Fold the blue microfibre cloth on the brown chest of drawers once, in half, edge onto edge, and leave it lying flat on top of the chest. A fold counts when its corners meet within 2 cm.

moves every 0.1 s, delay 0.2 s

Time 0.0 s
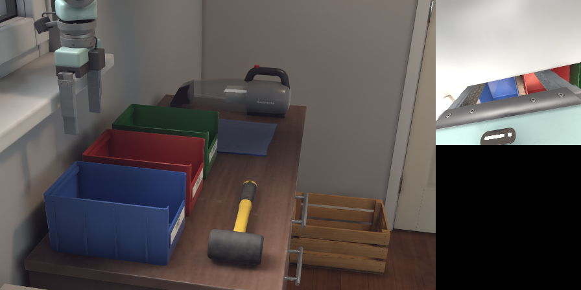C524 R435606511500600500518500598110e484521535

hold
R500498500
R500492500e500492500
R500485500e500484500
R499478500e500478500
R500475500e499477501
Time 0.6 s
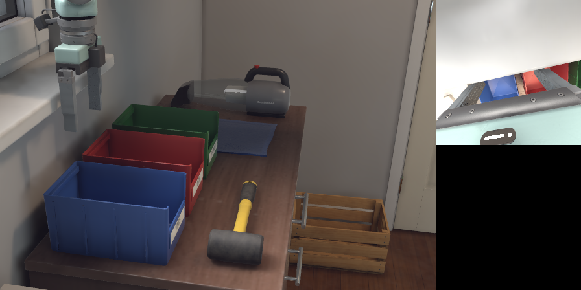C524 R435604511500600500518500598110e484520535

R500474500e500476501
R500476500e500477500
R501479500e500479500
R501479500e500479500
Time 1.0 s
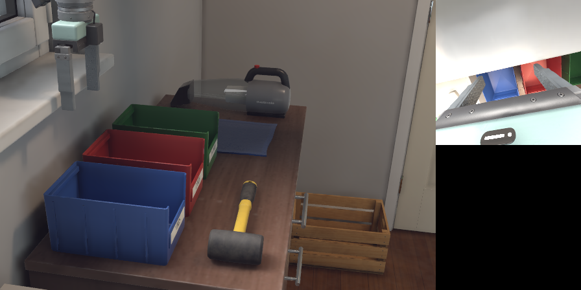C524 R435593511500600500518500598110e484510535

R501479501e500478500
R501478500e500477500
R500477500e500477500
R500480500e500478499
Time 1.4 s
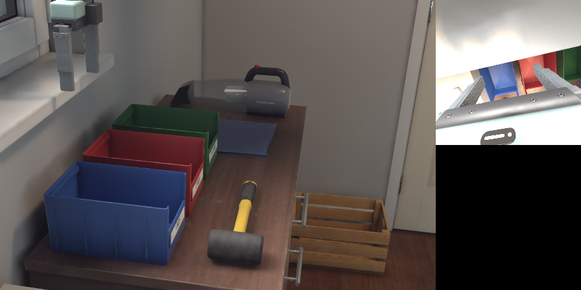C524 R435584511500600500518500598110e484500535

R501486500e501483499
R500493500
hold
hold
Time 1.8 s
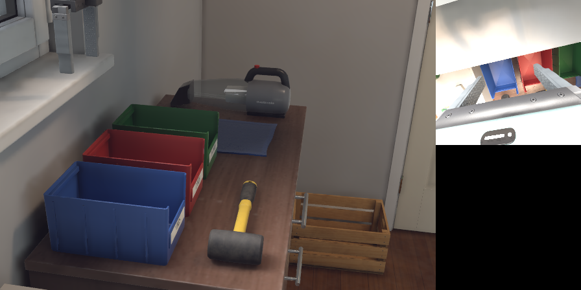C524 R436576511500600500518500598110e484491535

hold
hold
R496503503500500502500e499508511
R496505504500501504500e500516519
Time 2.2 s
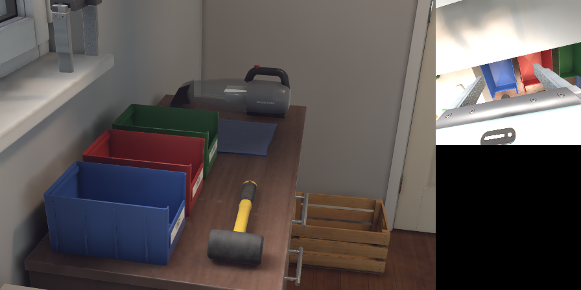C524 R435576511500600500518500598110e484491534

R501504502498501505500e505515525
R505502497496501505500e509514524
R503504501496501504500e512518519
R502504501496501504500e512519515
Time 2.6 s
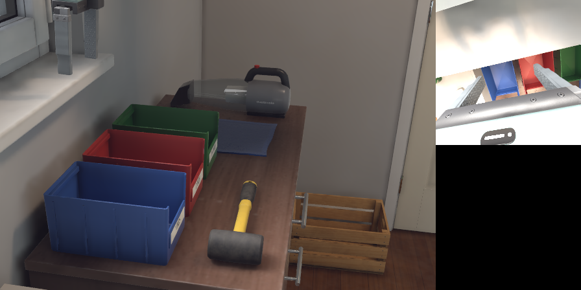C524 R435578511494600499518502598110e485495541

R503505502496503505500e515521514
R509517508496506505500
R517529514497509504495
R523534520497512502500
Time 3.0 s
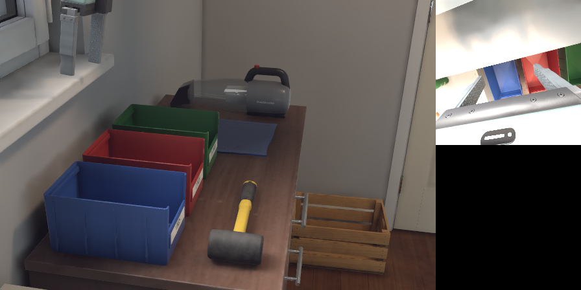C524 R436580512487599494522509597110e490503547

R523532519497512500493e533532510
R518523516498510500500e531529496
R514515513499507500500e529526484
R513514514500506499500e526523481
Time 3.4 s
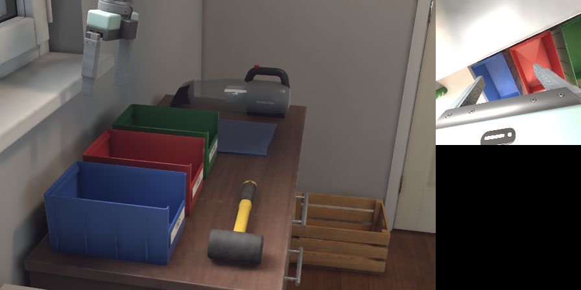C524 R445593520483598492537514592105e504517553

R513515514501506499500e522520481
R516517517501508500500e525518482
R522520523500510500500e530518483
R528523530500512499496
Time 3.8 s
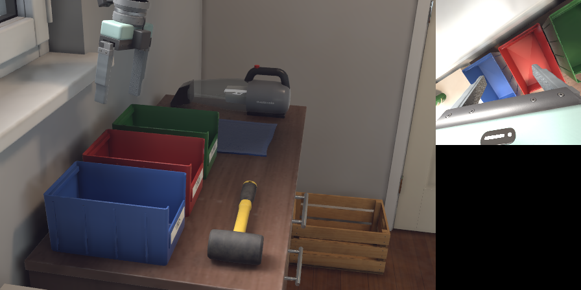C524 R451599526483598492546515588103e515527547

R531521534500513498500
R531518536501513497493
R531515538501513497500
R530512539501514498496e520532503
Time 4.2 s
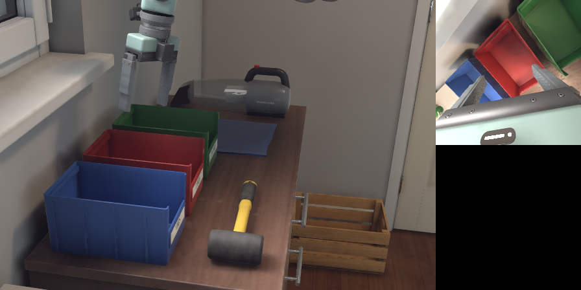C524 R463608539484599493561515577102e528534541

R531511540501514498500
R528505541501514498500
R529507541500514497500
R528506542501514497495e511506510
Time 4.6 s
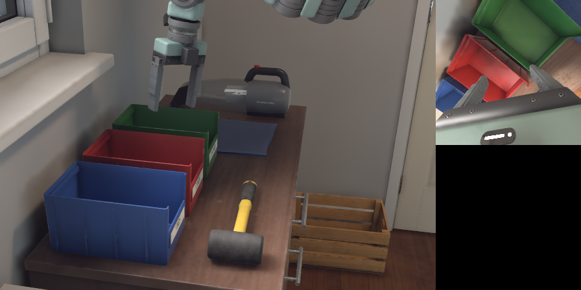C524 R477614556487599496577513563094e538544542

R529505542501514497500e509499508
R528504542501514497500e505498509
R527503543501514498500e504503513
R527502544501514498496e503505516
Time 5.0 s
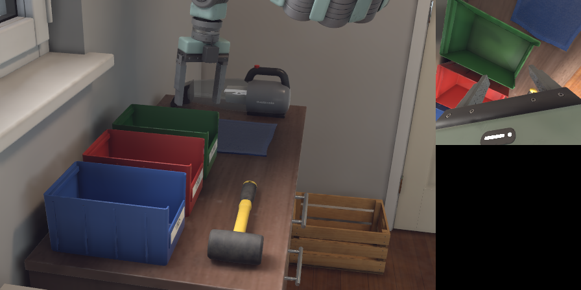C524 R491617574491600498589509545089e543547546

R527502543500513497500e500501516
R526502544500514498500e495497517
R526502544501514498500e495500519
R527502544501514497495e495505523
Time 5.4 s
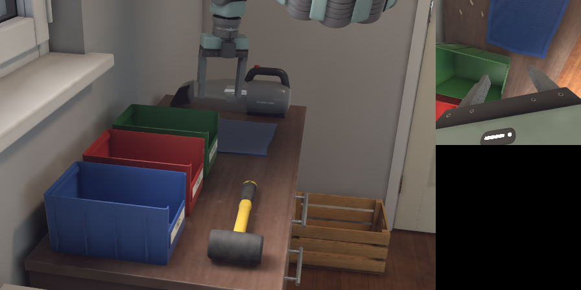C524 R503619593494600500596506526085e545548552

R527503545500514497500e493505526
R528504544500514498500e489498526
R529504543500514498500e490499528
R528505542500514498496
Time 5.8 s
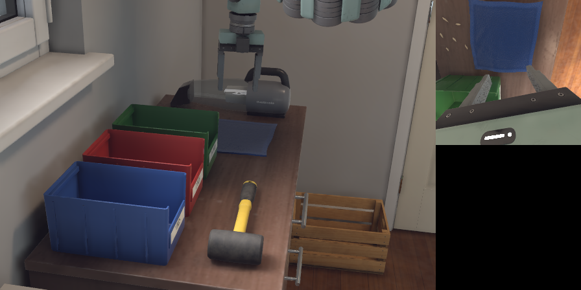C524 R515620612497600500600503505080e543548562

R526506540500513498500
R523506533500511499500
R518506525500509500500e498504522
R513505517500506500500e497498513
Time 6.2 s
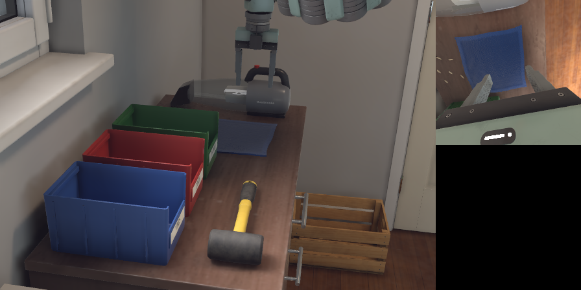C524 R527623629500600500599500485076e541550575

R506502509e497497506
hold
hold
hold
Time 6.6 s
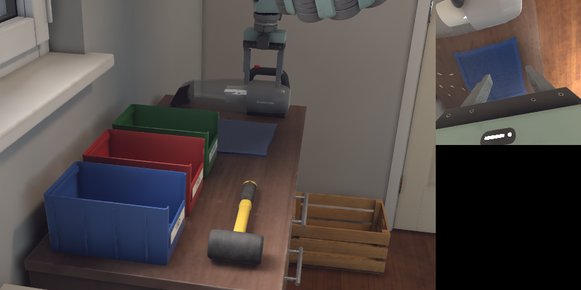C524 R532624635500600500598500478076e540550581

hold
R502508507500500500492
R506518514500500500480
R510528519
R511534519500499500468
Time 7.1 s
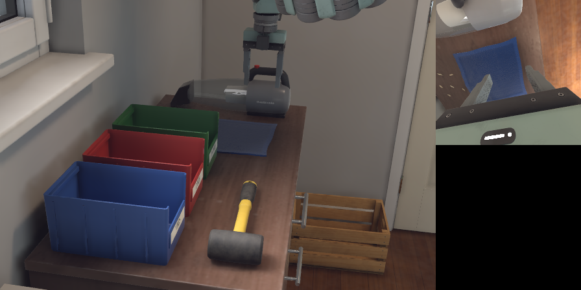C524 R532625636500600500598500478076e540551582

R511537519
R509538517501499500474
R507538512
R505535509501500501487
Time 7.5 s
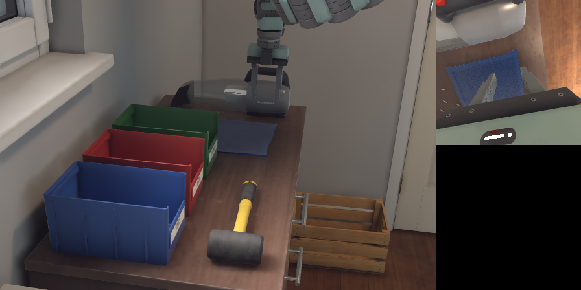C524 R536639644500600500598500479050e542559591

R502529504
R501522503
R499517500
R500512500e500503501
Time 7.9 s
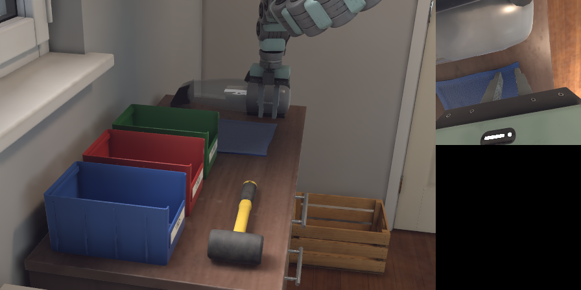C524 R539654648500600500598499479028e546567595

R500507500
R500502500500499500500
hold
hold
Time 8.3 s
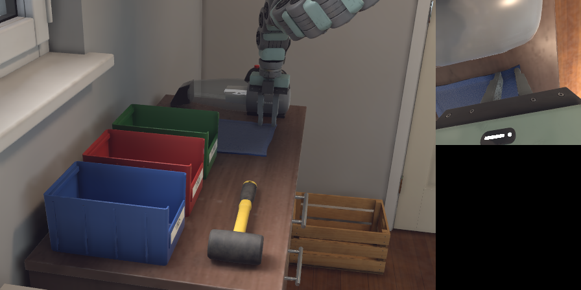C524 R538660648500600500598500479028e546569596

R498501500500500500490
R497501501500500500490
R495501501500500500490
R495501501
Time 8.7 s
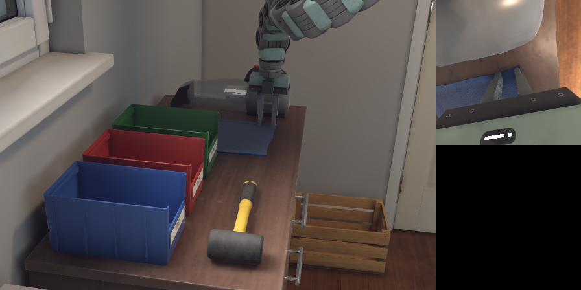C524 R538660648500600500598500480028e546569596

R496500500500500500490
R497501500500500500491
R497501500500500500492
R498500501
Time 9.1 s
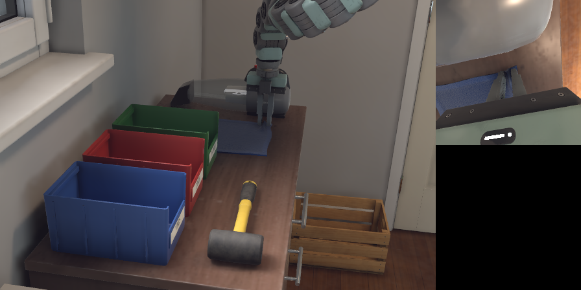C524 R536659649500600500598500480011e545569597

R499498500
R499494500
R498486501
R495478502
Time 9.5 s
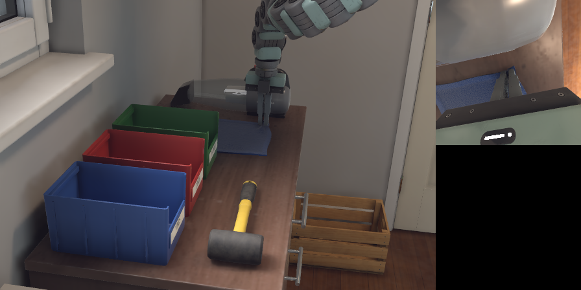C524 R536659649500600500598500480005e545568597

R489473502
R484471503
R477472506
R471476507
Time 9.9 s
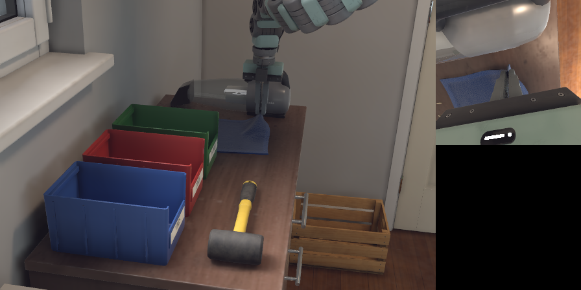C524 R532649650500600500598500480005e542564597

R466484508
R463493509
R462503510
R464509510
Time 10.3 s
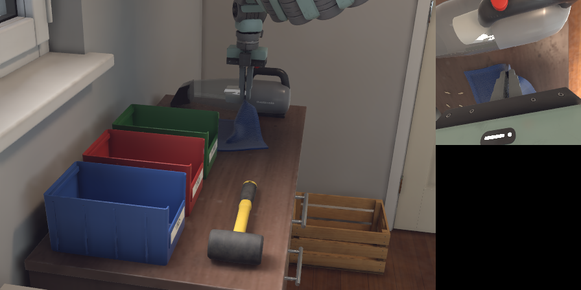C524 R520641653500600500598500480005e536559600

R478508505e494498511
Re497496504
hold
hold
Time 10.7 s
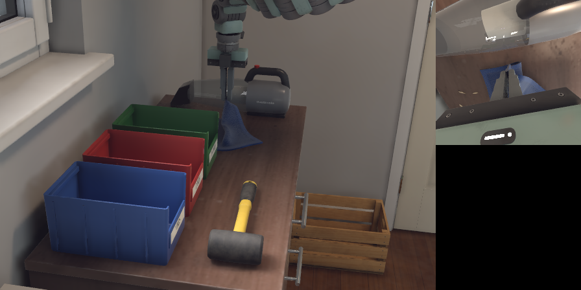C524 R508643656501600500598499480005e531558608

hold
hold
R495503502
R490507503
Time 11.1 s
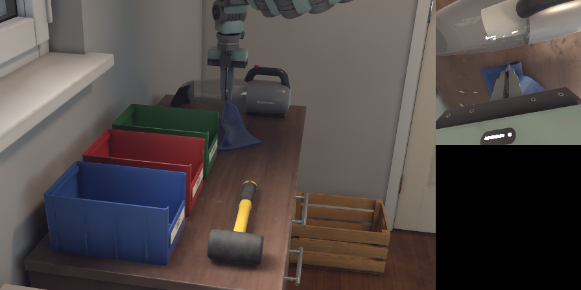C524 R508643656500600500598500480005e531557608

R486513504
R485518502
R488519502
R490517500500500501523
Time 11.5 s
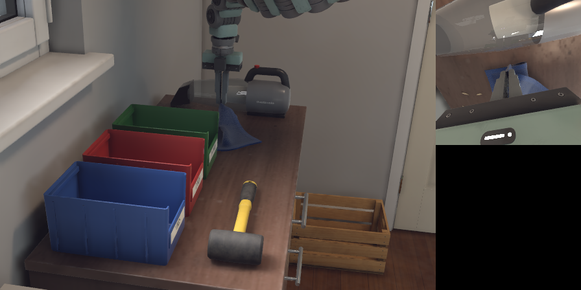C524 R503647657501600500598499480005e531558611

R493514501
R496512500
R499507501
R499502499
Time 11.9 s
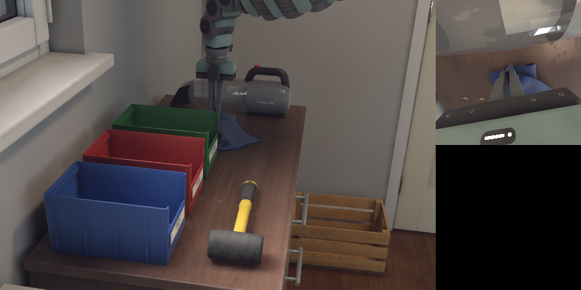C524 R500654658500600500598500480012e531561616

R498497499
R498494499500499500500
R499487499500497500500
R502479495500495500500
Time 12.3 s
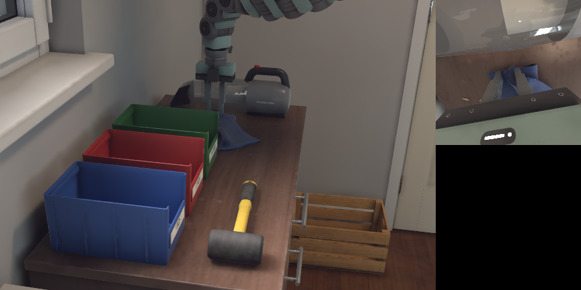C524 R499654658500600500598500480028e531562617

R508473487500492500500
R515472476500488500500
R522479464500487499500
R527490457500487498500
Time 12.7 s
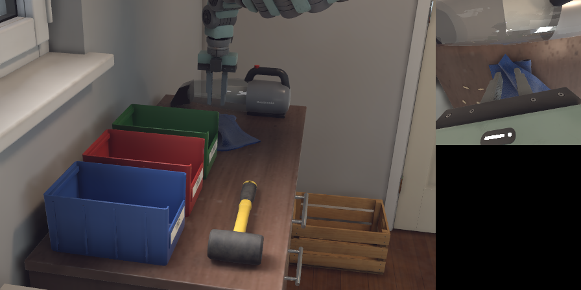C524 R501645654499600500599501489028e530558611

R529498454500486498500
R529503455500486499500e520504452
R527505458500487499500e524508458
R524505463500489499500e527511465
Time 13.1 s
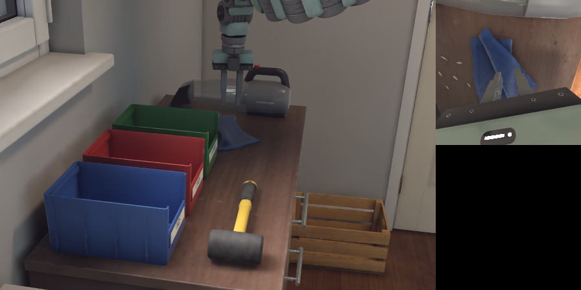C524 R512641636499600500600501509028e533556589

R519504472500491499500e523508474
R514504479500493499500
R506501490
R502501496
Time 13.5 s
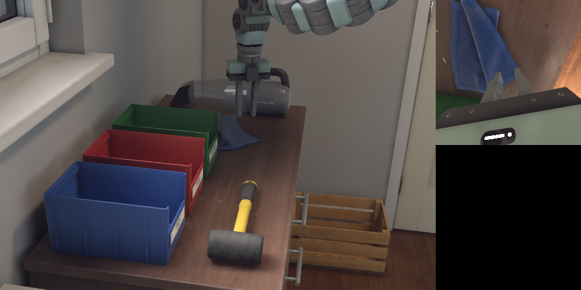C524 R522643622499600500597501524028e544560574

hold
hold
R500509496
R500518493
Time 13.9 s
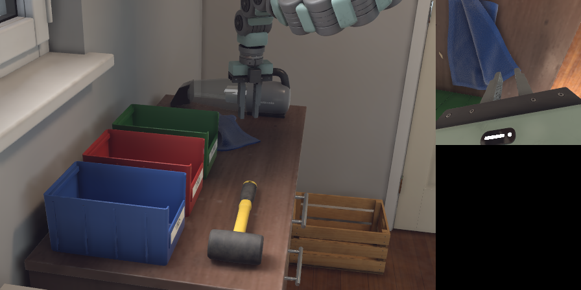C524 R522643621500600500597500525028e546560571

R501525492
R501526495
R501524496
R501518498
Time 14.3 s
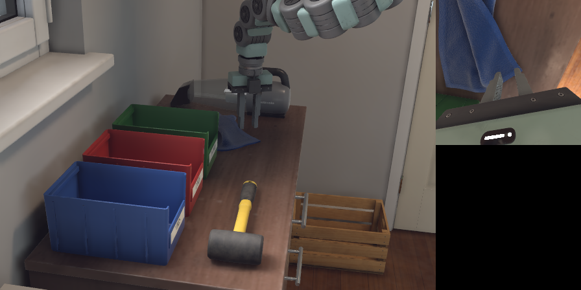C524 R522651618500600500597500525028e547562571

R500514500
R499511499
R500507500
hold
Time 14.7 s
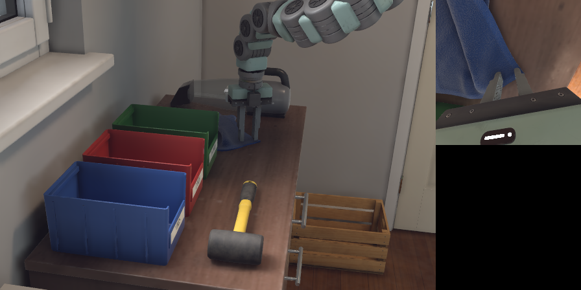C524 R523659617500600500597500525028e548567571

hold
R499501500500500500490
R497501500500500500490
R495501499500500500490
R495501499
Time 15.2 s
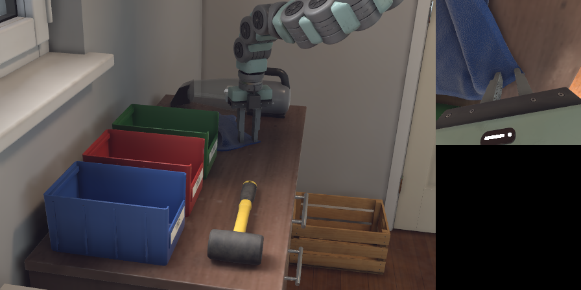C524 R523660617500600500597500525028e548567572

R496501499
R498501499500500500490
R498501499500500500491
R499501499500500500494
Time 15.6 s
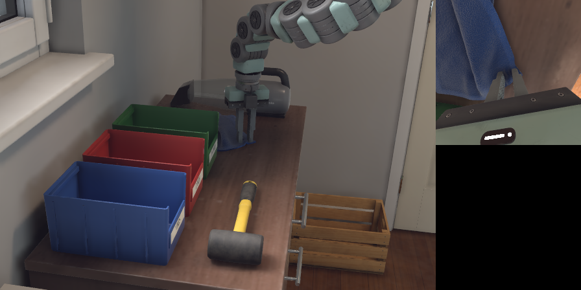C524 R520660617500600500597500525018e547567572

R500499500500500500495
R500495500
R499488499
R496480498500501500500
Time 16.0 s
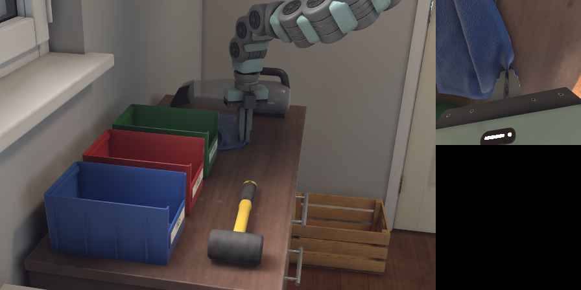C524 R520659617500600500597500525005e547567572

R490473497500502500500
R483471496500503500490
R476473494500505499500e488489499
R471477492500506499500
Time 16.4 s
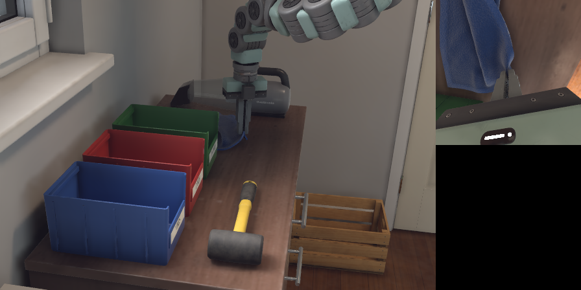C524 R518651616499600500597501524005e545563570

R467485493500507500500
R468495491499507500500
R470504492499507501500
R474508494500506501500
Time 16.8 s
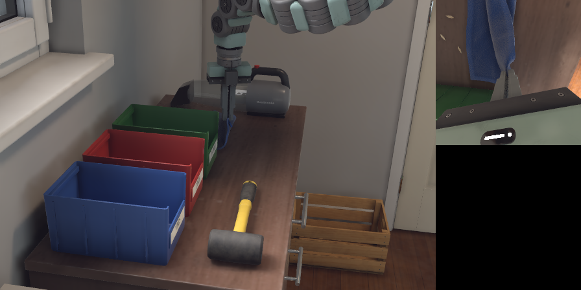C524 R506642613500600501599499516004e539558570

R486507496
hold
hold
hold
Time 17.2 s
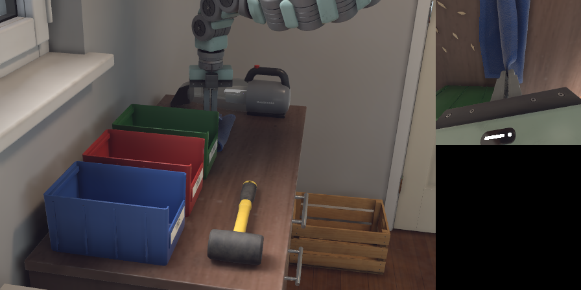C524 R496644610501600500600499509004e534558572

R499500500
hold
R500500500
hold
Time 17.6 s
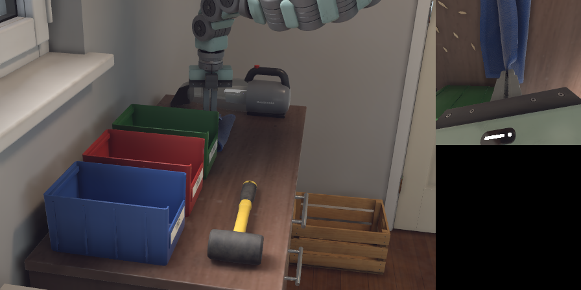C524 R496644610500600500600500509004e534558572

R495505499500501500500
R488512497
R485517496
R487519497500500501524
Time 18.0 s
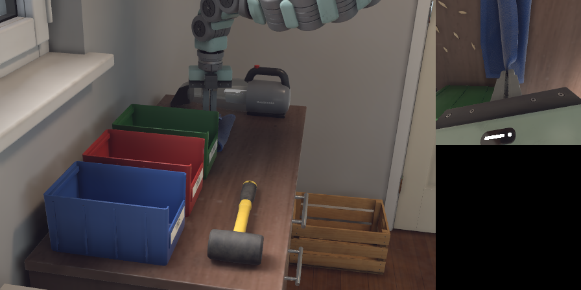C524 R495645610500600500600500508004e533558573

R491518498
R495515499
R497510499
R499504499499500500500
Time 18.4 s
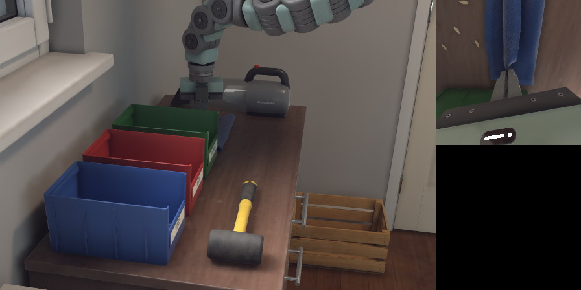C524 R490653609500600501600499508004e531562577

R499498501
R498495501500500500513
R499491500
R500485500500500500516
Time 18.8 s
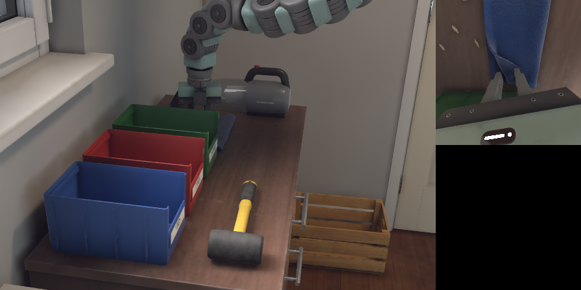C524 R489655609500600500600500508028e531563578

R501476504
R503468508500500500525
R507464516e496481498
R510465520500500499522e495483503
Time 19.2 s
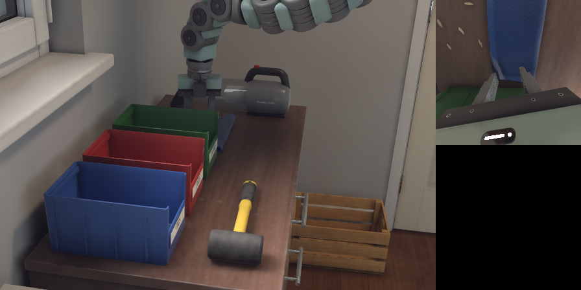C524 R489648609500600500600500508052e531560576

R511469525e495486508
R512476526500500499512
R511483525
R509488520
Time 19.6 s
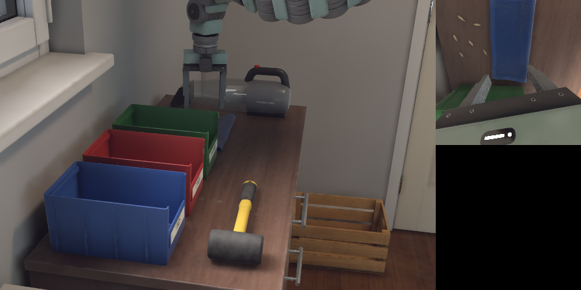C524 R492634617499600500600501508082e529553577

R505492513
hold
R500500501
hold
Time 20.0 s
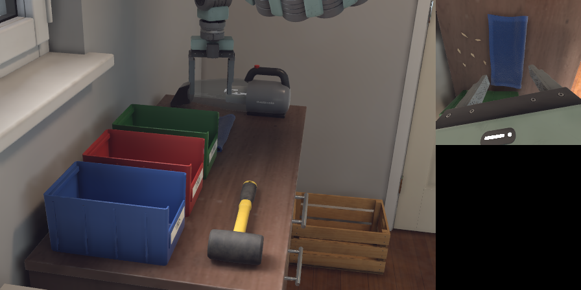C524 R496628626500600500600500508090e529552581

hold
hold
hold
hold
